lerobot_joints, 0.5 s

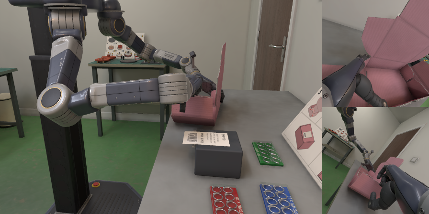R joints 67 50 -65 75 120 -88 -81, 466 -219 921, 10 61 -78, 12 77 62, 26, tips 16 18 106, 16 76 107, 6 43 74, -10 40 66, -21 39 60. L joints 59 59 -99 85 108 -30 20, 524 79 853, -14 -86 -49, -99 8 14, 96, tips 24 37 106, 21 -130 107, 4 -130 108, -12 -132 104, -31 -124 85. Torso joints 533. Base. Camera 509 -1001 1158, -15 94 -32, 99 16 -1
{"right_j1.pos": 67.0, "right_j2.pos": 50.4, "right_j3.pos": -65.0, "right_j4.pos": 74.6, "right_j5.pos": 119.9, "right_j6.pos": -88.4, "right_j7.pos": -81.2, "right_grip.pos": 27, "right_thumb_x.pos": 15.9, "right_thumb_y.pos": 18.4, "right_thumb_z.pos": 106.2, "right_index_x.pos": 16.2, "right_index_y.pos": 75.8, "right_index_z.pos": 107.2, "right_middle_x.pos": 6.2, "right_middle_y.pos": 43.5, "right_middle_z.pos": 74.1, "right_ring_x.pos": -9.6, "right_ring_y.pos": 40.0, "right_ring_z.pos": 65.7, "right_little_x.pos": -21.3, "right_little_y.pos": 38.9, "right_little_z.pos": 59.6, "left_j1.pos": 59.2, "left_j2.pos": 59.0, "left_j3.pos": -99.1, "left_j4.pos": 85.2, "left_j5.pos": 108.2, "left_j6.pos": -30.0, "left_j7.pos": 20.5, "left_grip.pos": 100, "left_thumb_x.pos": 23.8, "left_thumb_y.pos": 37.3, "left_thumb_z.pos": 105.8, "left_index_x.pos": 21.2, "left_index_y.pos": -129.8, "left_index_z.pos": 107.0, "left_middle_x.pos": 4.1, "left_middle_y.pos": -130.5, "left_middle_z.pos": 108.1, "left_ring_x.pos": -11.9, "left_ring_y.pos": -131.5, "left_ring_z.pos": 103.8, "left_little_x.pos": -30.8, "left_little_y.pos": -124.2, "left_little_z.pos": 84.5, "t1.pos": 533.1, "forward.pos": 0.0, "left.pos": 0.0, "turn_left.pos": 0.0}

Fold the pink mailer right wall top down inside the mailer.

{"right_j1.pos": 65.2, "right_j2.pos": 46.7, "right_j3.pos": -66.0, "right_j4.pos": 71.4, "right_j5.pos": 116.8, "right_j6.pos": -87.3, "right_j7.pos": -85.7, "right_grip.pos": 28, "right_thumb_x.pos": 15.9, "right_thumb_y.pos": 17.5, "right_thumb_z.pos": 105.9, "right_index_x.pos": 15.5, "right_index_y.pos": 76.9, "right_index_z.pos": 107.4, "right_middle_x.pos": 6.2, "right_middle_y.pos": 43.5, "right_middle_z.pos": 74.7, "right_ring_x.pos": -9.7, "right_ring_y.pos": 40.0, "right_ring_z.pos": 65.7, "right_little_x.pos": -21.4, "right_little_y.pos": 39.0, "right_little_z.pos": 59.8, "left_j1.pos": 60.2, "left_j2.pos": 55.9, "left_j3.pos": -99.8, "left_j4.pos": 85.2, "left_j5.pos": 107.1, "left_j6.pos": -28.4, "left_j7.pos": 16.5, "left_grip.pos": 100, "left_thumb_x.pos": 1.9, "left_thumb_y.pos": 28.2, "left_thumb_z.pos": 110.9, "left_index_x.pos": 20.3, "left_index_y.pos": -126.9, "left_index_z.pos": 108.7, "left_middle_x.pos": 4.6, "left_middle_y.pos": -129.4, "left_middle_z.pos": 108.9, "left_ring_x.pos": -12.8, "left_ring_y.pos": -130.6, "left_ring_z.pos": 104.7, "left_little_x.pos": -31.2, "left_little_y.pos": -125.9, "left_little_z.pos": 82.8, "t1.pos": 532.3, "forward.pos": 0.0, "left.pos": 0.0, "turn_left.pos": 0.0}
